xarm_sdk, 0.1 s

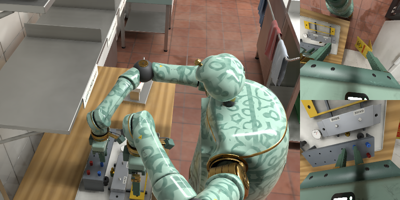R 502 -9 125, -1 0 -100, 1 100 0, 22. L 323 231 352, 0 1 -100, 0 100 1, 110. Base. Camera 233 870 1221, 7 -75 -66, -99 -11 2
right.set_servo_cartesian([501.6, -8.7, 125.3, -179.8, -0.3, 179.5])
right.set_gripper_position(168)
left.set_servo_cartesian([322.7, 231.0, 351.8, 179.7, 0.0, -179.9])
left.set_gripper_position(850)
base.move(0.0, 0.0, 0.0)

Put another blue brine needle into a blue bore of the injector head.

right.set_servo_cartesian([507.6, 4.8, 119.9, -179.9, 0.2, 179.7])
left.set_servo_cartesian([322.7, 230.6, 351.8, 179.7, 0.0, -179.9])
base.move(-0.1, -0.2, 0.0)
